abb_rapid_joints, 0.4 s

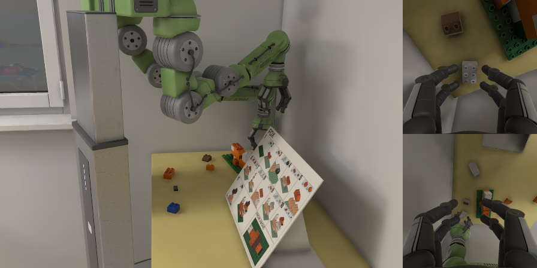R joints -11 5 93 19 112 157 -44, 541 -111 270, 0 0 -100, -97 23 0, 43, tips 18 -29 147, 18 29 147, -18 28 147, -18 -28 146. L joints -15 37 25 25 33 -104 -1, 633 54 38, 0 0 -100, -66 75 1, 42, tips 19 29 147, 18 -29 147, -18 -29 147, -18 29 147. Torso joints 692. Base. Camera -413 -1192 654, 48 82 -33, 87 -50 1
T_ROB_R: MoveAbsJ [-10.6,4.7,93.0,18.9,112.0,157.3,-44.0], vmax, fine, tool0;
T_ROB_R: g_MoveTo 42.8;
T_ROB_R: Set_thumb [18.2,-29.3,146.7];
T_ROB_R: Set_index [18.4,29.5,146.8];
T_ROB_R: Set_middle [-18.4,28.5,146.6];
T_ROB_R: Set_ring [-18.4,-28.3,146.2];
T_ROB_L: MoveAbsJ [-14.7,37.2,24.5,24.7,32.6,-104.5,-1.3], vmax, fine, tool0;
T_ROB_L: g_MoveTo 41.9;
T_ROB_L: Set_thumb [18.6,29.0,146.5];
T_ROB_L: Set_index [18.4,-28.9,146.6];
T_ROB_L: Set_middle [-18.4,-28.7,146.8];
T_ROB_L: Set_ring [-18.4,28.6,146.8];
Set_torso [691.9];
Set_base [0.0,0.0,0.0];

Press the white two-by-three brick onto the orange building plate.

T_ROB_R: g_MoveTo 42.7;
T_ROB_R: Set_thumb [18.2,-28.8,147.1];
T_ROB_R: Set_index [18.4,29.3,146.8];
T_ROB_R: Set_middle [-18.4,27.8,145.9];
T_ROB_R: Set_ring [-18.4,-28.7,146.3];
T_ROB_L: MoveAbsJ [-14.6,39.1,20.7,23.8,31.1,-100.7,-3.2], vmax, fine, tool0;
T_ROB_L: g_MoveTo 19.9;
T_ROB_L: Set_thumb [18.6,16.3,146.5];
T_ROB_L: Set_index [18.4,-16.5,146.6];
T_ROB_L: Set_middle [-18.4,-16.2,146.8];
T_ROB_L: Set_ring [-18.4,16.1,146.8];
Set_base [0.2,0.1,0.0];
